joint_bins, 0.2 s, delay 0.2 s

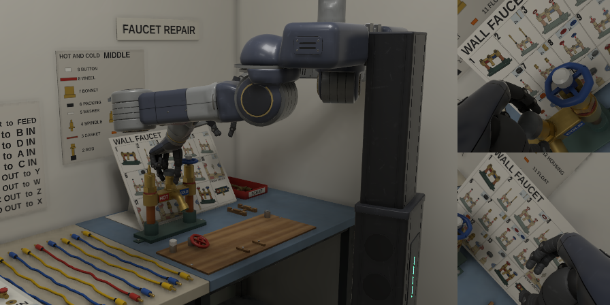R joints 76 96 -88 109 75 -59 37, 491 -304 1091, 0 0 -100, 100 4 0, 30, tips 15 24 124, 24 69 125, 7 69 125, -10 40 66, -22 39 60. L joints 6 82 -97 80 49 -64 67, 542 -81 985, 0 -1 -100, -95 30 0, 38, tips 15 -20 124, 24 -73 125, 7 -74 125, -10 -40 63, -21 -40 56. Torso joints 650. Base. Camera -394 1158 1380, 50 -84 -20, -86 -51 0

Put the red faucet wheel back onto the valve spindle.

128 128 128 128 128 128 128 79 128 128 128 128 128 128 128 128 128 128 128 128 128 128 128 102 126 135 98 130 89 177 102 128 128 128 128 128 128 128 128 128 128 128 129 128 128 129 128 128 128 128
